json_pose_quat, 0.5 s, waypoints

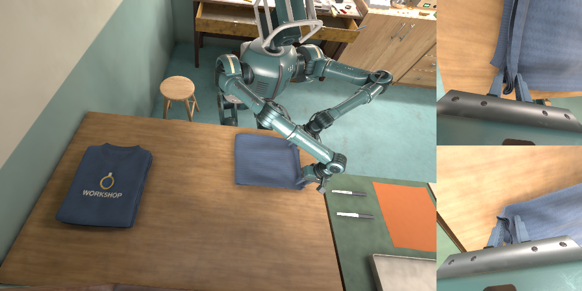R 561 -6 817, -9 -23 -97, -36 -90 25, 23. L 363 61 818, -10 -25 -96, -36 -89 27, 24. Base. Camera 776 -522 1663, -50 21 -84, 29 96 7
{"right": {"position": [0.561, -0.006, 0.817], "rotation": [0.124, 0.974, -0.190, -0.021], "gripper": 0.023}, "left": {"position": [0.363, 0.061, 0.818], "rotation": [0.131, 0.972, -0.190, -0.027], "gripper": 0.024}, "base": [0.000, 0.000, 0.000]}

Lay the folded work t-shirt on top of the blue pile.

{"right": {"position": [0.559, -0.010, 0.814], "rotation": [0.149, 0.970, -0.189, -0.029], "gripper": 0.014}, "left": {"position": [0.362, 0.057, 0.816], "rotation": [0.160, 0.968, -0.189, -0.037], "gripper": 0.014}}
